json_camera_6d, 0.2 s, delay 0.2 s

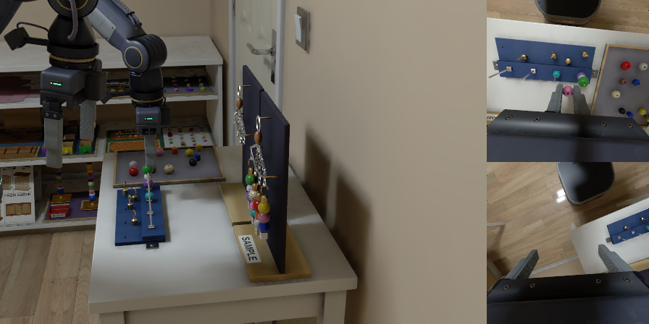R -253 -26 914, -12 92 38, 14 -36 92, 110. L -196 -8 1309, -1 92 39, -17 -38 91, 18. Base. Camera 594, 0 -92 -38
{"right": {"position": [-0.253, -0.026, 0.914], "rotation": [-0.982, -0.165, 0.089, 0.144, -0.360, 0.922], "gripper": 0.110}, "left": {"position": [-0.196, -0.008, 1.309], "rotation": [-0.986, 0.057, -0.156, -0.166, -0.381, 0.909], "gripper": 0.018}, "base": [0.000, 0.000, 0.000]}

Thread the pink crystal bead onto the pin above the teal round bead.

{"right": {"position": [-0.253, -0.026, 0.914], "rotation": [-0.982, -0.164, 0.089, 0.144, -0.359, 0.922], "gripper": 0.110}, "left": {"position": [-0.198, 0.003, 1.283], "rotation": [-0.986, 0.057, -0.156, -0.166, -0.377, 0.911], "gripper": 0.014}, "base": [0.000, 0.000, -0.001]}
